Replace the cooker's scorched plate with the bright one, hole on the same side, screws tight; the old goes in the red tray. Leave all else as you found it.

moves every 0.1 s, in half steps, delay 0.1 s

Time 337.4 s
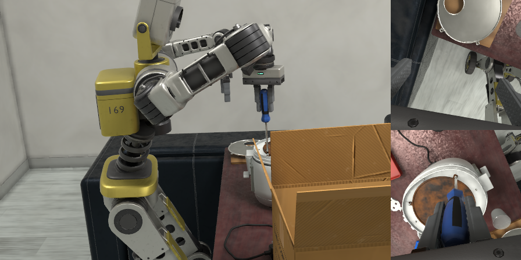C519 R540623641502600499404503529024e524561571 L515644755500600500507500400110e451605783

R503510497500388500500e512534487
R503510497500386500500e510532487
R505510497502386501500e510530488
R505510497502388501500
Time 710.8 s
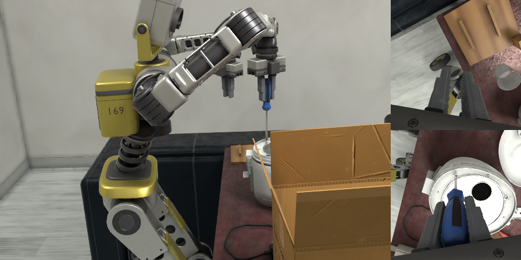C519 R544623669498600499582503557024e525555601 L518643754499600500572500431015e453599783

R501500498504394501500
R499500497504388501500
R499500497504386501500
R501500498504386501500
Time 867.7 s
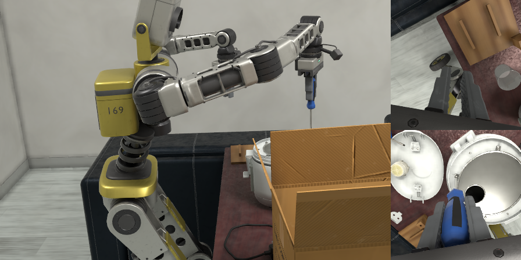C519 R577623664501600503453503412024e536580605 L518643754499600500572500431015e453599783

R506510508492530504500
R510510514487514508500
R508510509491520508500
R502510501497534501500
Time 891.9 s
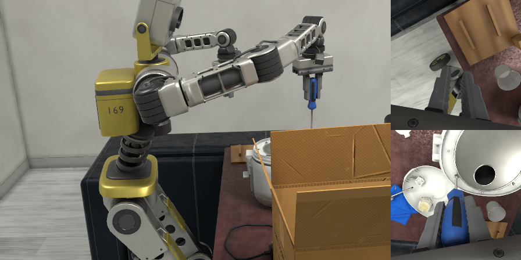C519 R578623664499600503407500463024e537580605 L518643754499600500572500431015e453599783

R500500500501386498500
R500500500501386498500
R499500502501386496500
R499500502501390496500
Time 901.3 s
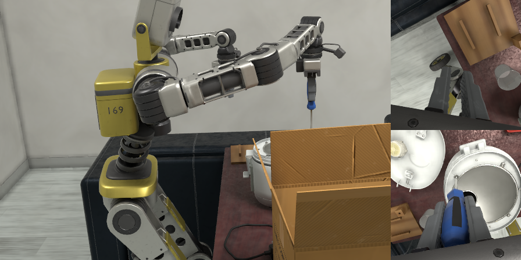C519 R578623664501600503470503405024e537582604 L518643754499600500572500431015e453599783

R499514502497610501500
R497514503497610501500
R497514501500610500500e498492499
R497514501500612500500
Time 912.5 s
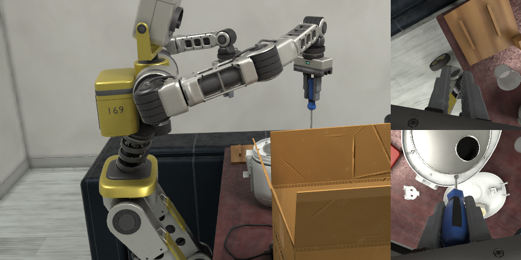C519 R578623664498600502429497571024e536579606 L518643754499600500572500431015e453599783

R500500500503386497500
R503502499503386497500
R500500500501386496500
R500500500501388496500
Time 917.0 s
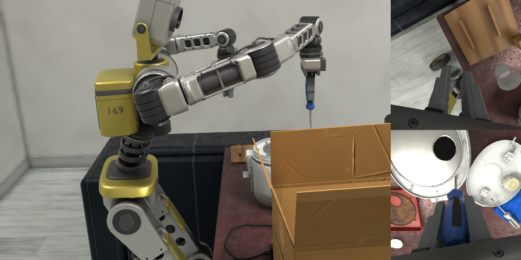C519 R577623666499600498527502596024e535578610 L518643754499600500572500431015e453599783

R505514497498612499500
R505514497497612501500
R505514497497612501500
R503514497498610499500
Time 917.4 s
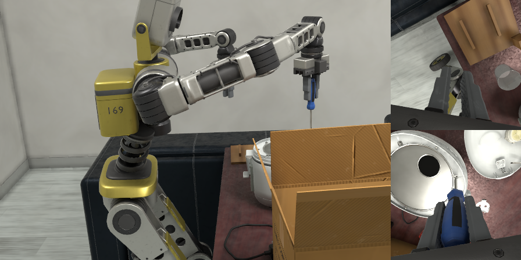C519 R578624666498600499583502555024e535577610 L518643754499600500572500431015e453599783

R503514497498600499500
R503514497500582500500
R503514497499550502500
hold
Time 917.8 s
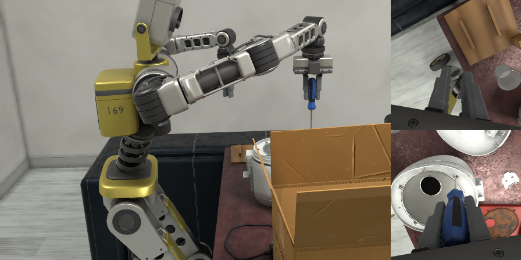C519 R578624665498600500599502489024e535576609 L518643754499600500572500431015e453599783

hold
R500514500
R500514500498500499500
R500506500498492499500
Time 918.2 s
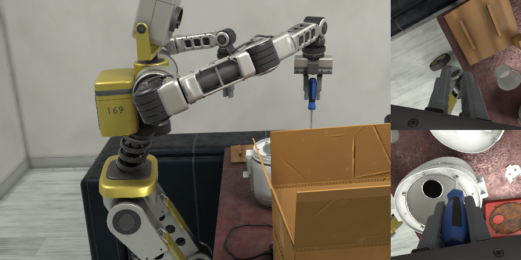C519 R578624665497600501598503481024e535576609 L518643754499600500572500431015e453599783

R501500498500478500500
R501498498500452500500
R501498498502424501500
R497500501502404501500
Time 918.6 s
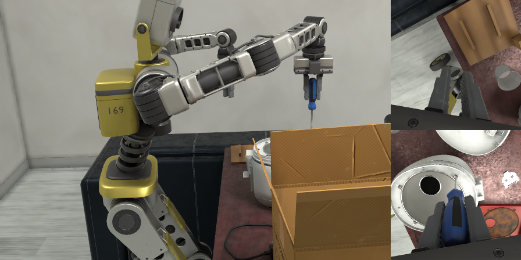C519 R579623665498600500600502501024e535576609 L518643754499600500572500431015e453599783

R498500499503392499500
R499500497504388499500
R499500497504386499500
R499500497503386499500
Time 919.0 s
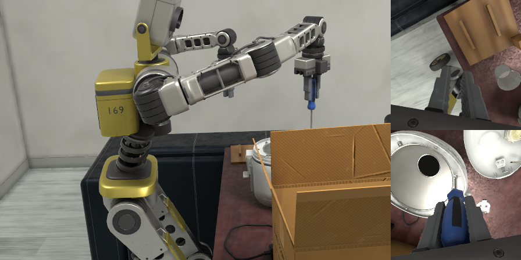C519 R578623665498600500571501570024e535578608 L518643754499600500572500431015e453599783

R499500497503386499500
R501500498503388499500
R501500498504388499500
R501500498504386499500
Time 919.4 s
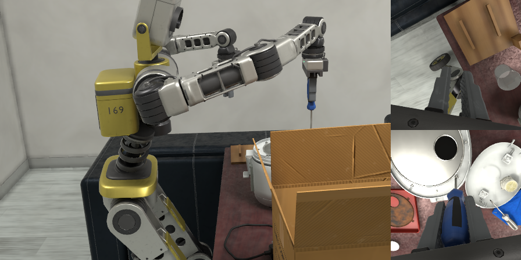C519 R578623664498600501495499600024e536579607 L518643754499600500572500431015e453599783

R501500498503386497500
R501500498503386497500
R501500498503386497500
R501500498503386499500
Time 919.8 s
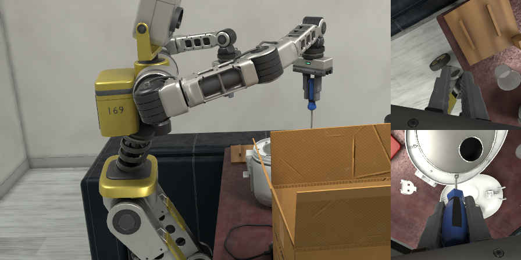C519 R578623664499600502422498563024e537580606 L518643754499600500572500431015e453599783

R501500498501386496500
R500500500503388497500
R500500500503388497500
R501500498501386496500
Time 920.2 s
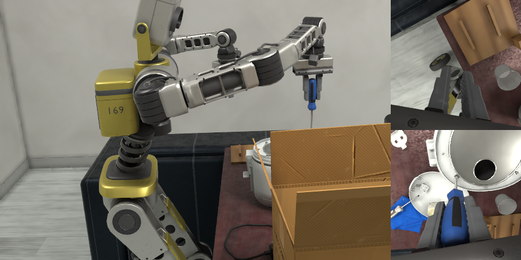C519 R578623664499600503401500483024e537582605 L518643754499600500572500431015e453599783

R500500500501386496500
R499500502501386498500
R499500502501386498500
R499500502501386496500
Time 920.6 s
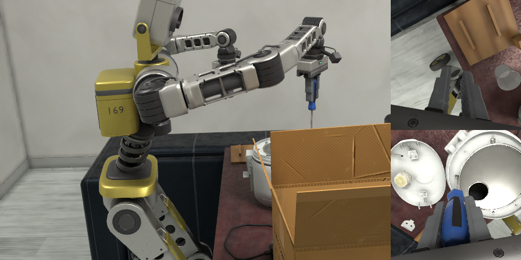C519 R578623664499600503447502415024e537583605 L518643754499600500572500431015e453599783

R500500500501390496500
R500500500501400496500
R499502502501418498500
R500504500501452498500
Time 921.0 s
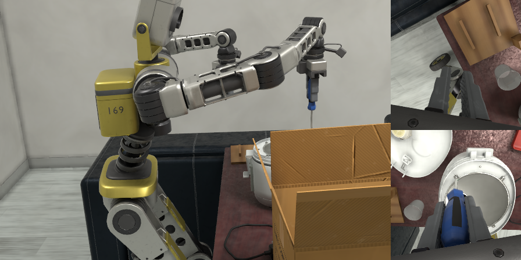C519 R578623664499600503524503403024e537584605 L518643754499600500572500431015e453599783

R500506500500482500500
R500508500
R500512500
hold
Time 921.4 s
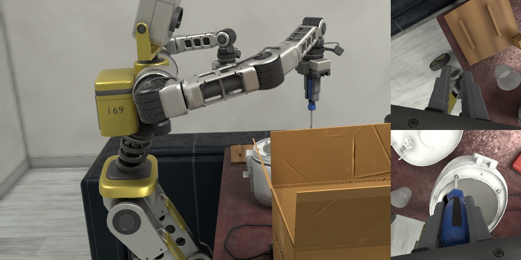C519 R578624664499600503545503411024e538584605 L518643754499600500572500431015e453599783

hold
R502514501499528502500
R502514501497552501500
R500514508492540500500
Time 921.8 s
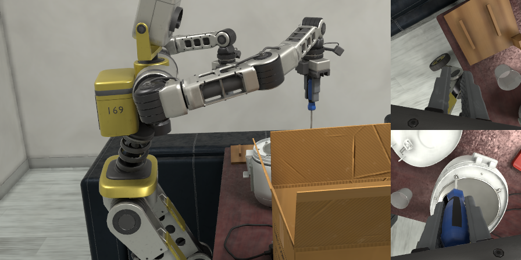C519 R578624664499600503533503406024e538584605 L518643754499600500572500431015e453599783

R500514515485518500500
R500514513487518500500
R501514503496530501500
R501514490508550500500
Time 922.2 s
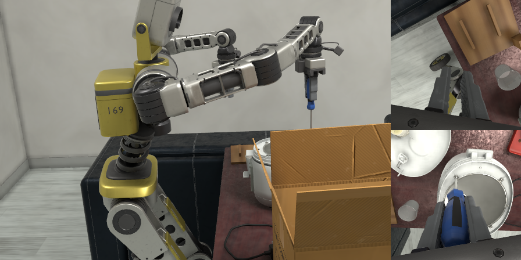C519 R578624666500600496518496402024e536583611 L518643754499600500572500431015e453599783

R499514483513570500500
R500514487509590499500e504498461
R499514497502604501500e500494487
R499514502497612501500
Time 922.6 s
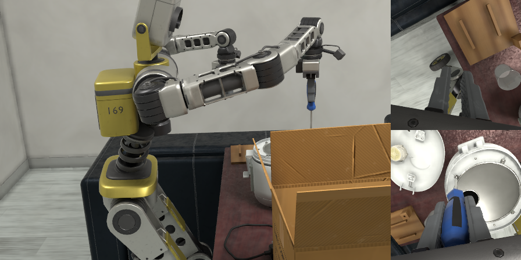C519 R578624664501600503462503408024e537582604 L518643754499600500572500431015e453599783

R499514502497612501500
R499514502500612500500
R499514502500612500500
R499514502498612499500
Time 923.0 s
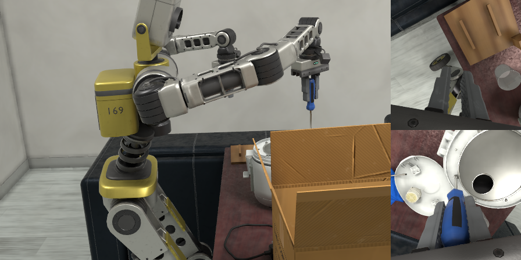C519 R577624664502600501411502454024e537581605 L518643754499600500572500431015e453599783

R499514502498612499500
R501514503500614500500
R502514501500614500500
R503514503498612499500
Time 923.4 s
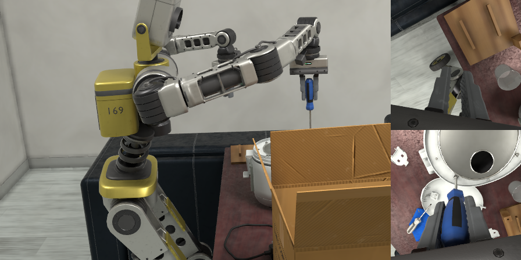C519 R577624665502600499406502533024e536580606 L518643754499600500572500431015e453599783

R503514503498612499500
R504514501498612499500
R504514501498612499500
R504514499498614499500
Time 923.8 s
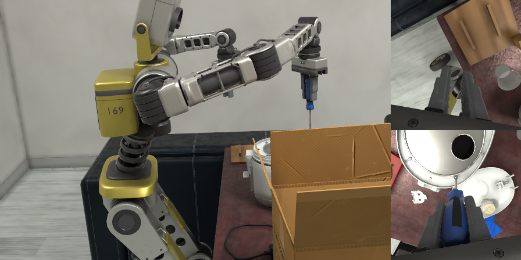C519 R577624666501600498468502595024e536579609 L518643754499600500572500431015e453599783

R504514499498614499500
R504514499498612499500
R504514499497612501500
R505514497497612501500
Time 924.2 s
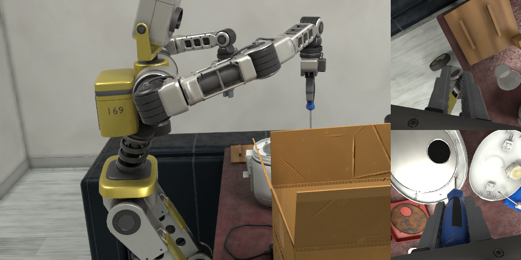C519 R577624666499600498537502593024e535578609 L518643754499600500572500431015e453599783

R505514497497612501500
R503514497498612499500
R503514497498610499500
R503514497497600501500
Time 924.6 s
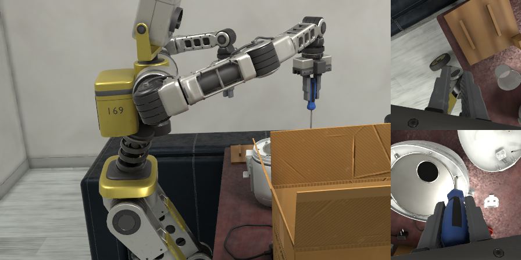C519 R578624666498600499593502538024e535577610 L518643754499600500572500431015e453599783

R503514497497582501500
R501514498497550501500
hold
R501514498
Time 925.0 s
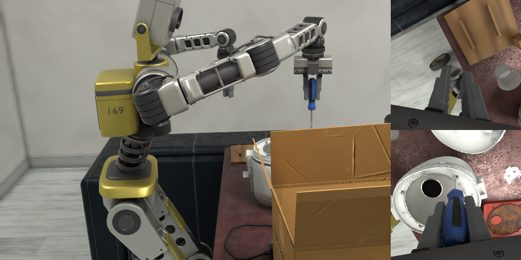C519 R578624665498600500598502481024e535576609 L518643754499600500572500431015e453599783

hold
R501512498499500502500
R501506498499492502500
R501500498500478500500
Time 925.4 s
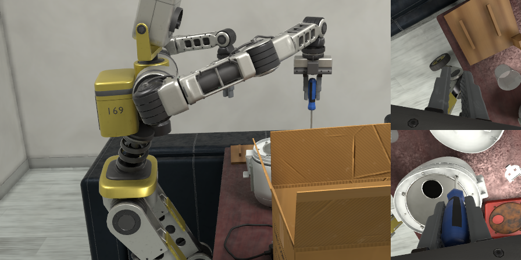C519 R578624665498600501598503482024e535577609 L518643754499600500572500431015e453599783

R498500499500450500500
R498498499500424500500
R498500499503404499500
R498500499504392499500
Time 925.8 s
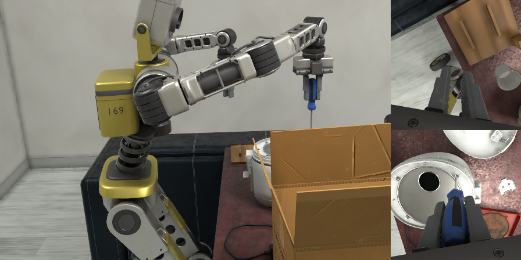C519 R578624665497600500599503517024e535577609 L518643754499600500572500431015e453599783

R501500498504388499500
R501500498503388499500
R499500497503386499500
R499500497503386499500
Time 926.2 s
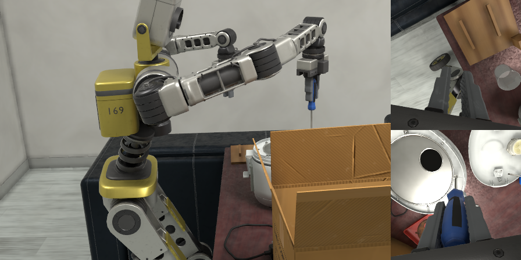C519 R578624665498600501555501583024e536579608 L518643754499600500572500431015e453599783

R501500498504386499500
R501500498504386499500
R499500497503388499500
R499500497503388497500
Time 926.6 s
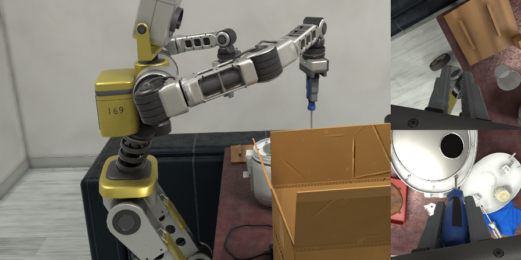C519 R578624664498600501474498597024e536580607 L518643754499600500572500431015e453599783

R501500498503386497500
R501500498503386499500
R501500498503386499500
R503500499503386497500
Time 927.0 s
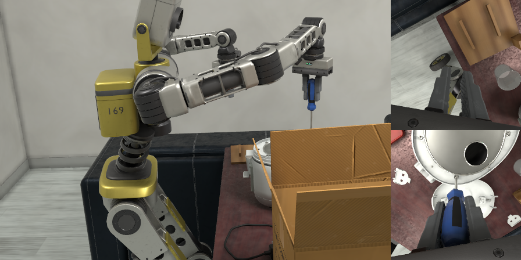C519 R578624664498600502411498545024e537581606 L518643754499600500572500431015e453599783

R502500501503386497500
R500500500503386497500
R500500500501388496500
R500500500501388496500
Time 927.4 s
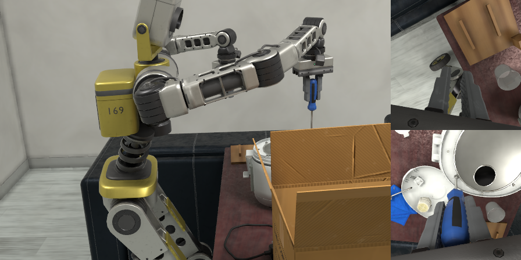C519 R578624664499600503407500463024e537583605 L518643754499600500572500431015e453599783

R499500502501386496500
R500500500501386496500
R500498500501386498500
R499500502501388498500
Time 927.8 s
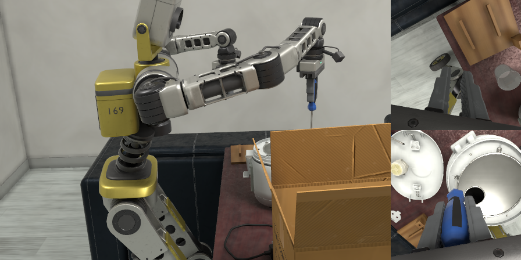C519 R578624664500600503466503406024e537584605 L518643754499600500572500431015e453599783

R499502502501400498500
R500502500501418498500
R500504500501452498500
R500506500
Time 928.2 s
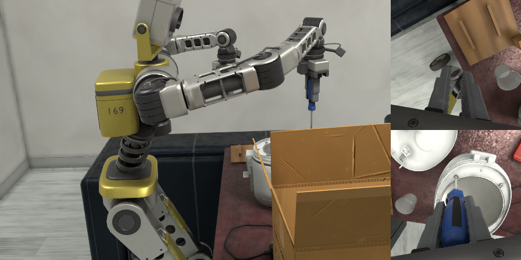C519 R578624664499600503538503407024e538584605 L518643754499600500572500431015e453599783

R500510500500498500500
R500512500500500500500
R500514500
hold
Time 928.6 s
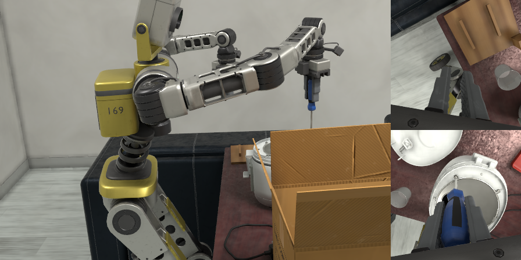C519 R578624664500600503545503411024e538584605 L518643754499600500572500431015e453599783

R502514501
hold
R502512501
R502506501
R501500503
hold
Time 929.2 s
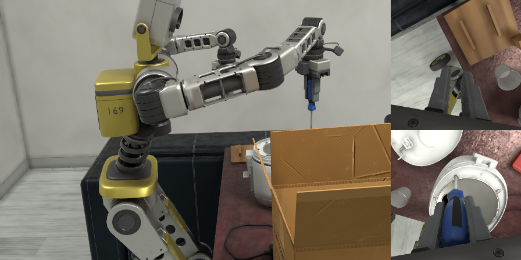C519 R578624664499600503545503411024e538584605 L518643754499600500572500431015e453599783

R499504502
R500508500
R500512500
hold
